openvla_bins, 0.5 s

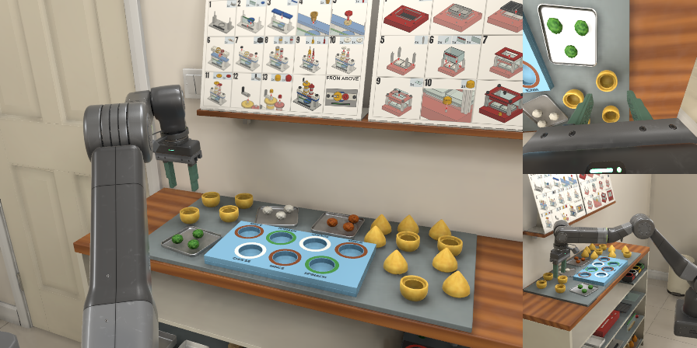R -203 26 1213, 8 90 44, -91 -12 41, 58. Base. Camera 1385, -4 -94 -35

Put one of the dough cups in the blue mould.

129 155 138 128 128 128 133 128 128 128
